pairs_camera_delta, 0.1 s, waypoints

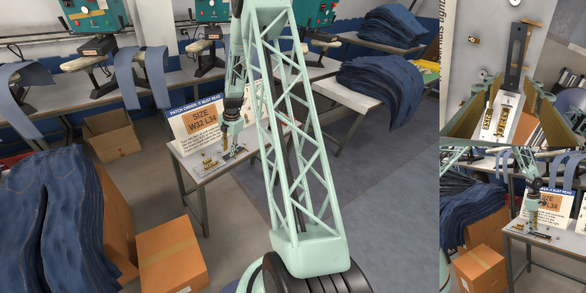R 56 21 1109, -1 74 67, 69 50 -53, 52. Camera 1660, 0 -73 -68

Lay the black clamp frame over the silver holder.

position x=+1 y=+3 z=+7 rotation rx=+0.7 ry=+0.6 rz=-0.5
